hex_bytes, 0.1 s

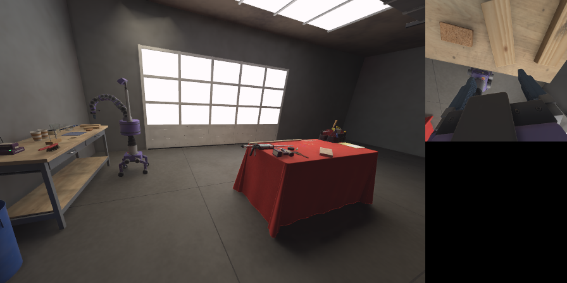R -2145 433 2618, 0 100 0, -69 0 72, 94. Base. Camera 624, 1 28 96, 100 -5 0

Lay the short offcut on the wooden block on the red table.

83B81D85F800800800000800800800
